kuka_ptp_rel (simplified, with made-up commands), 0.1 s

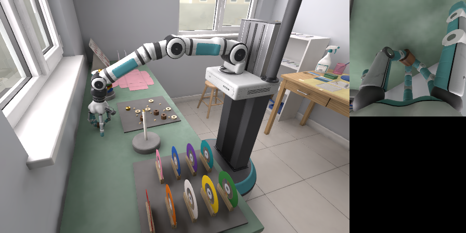R joints 2 76 40 -2 52 9, 841 -39 30, 19 -4 -98, 96 -18 20, 18, tips 0 -17 146, 105 -35 135, 8 15 146, -9 15 146, -105 -34 136. Torso joints 650. Base. Camera 720 864 606, -29 -79 -54, -94 33 2

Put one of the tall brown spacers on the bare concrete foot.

PTP_REL {A1 -0.08, A2 -0.55, A3 0.67, A4 -0.17, A5 -0.31, A6 0.17}
GRIP(3.7)
SET_index({index_x -1.4, index_y 0.4, index_z 0.7})
SET_little({little_x 1.7, little_y 0.6, little_z 1.0})
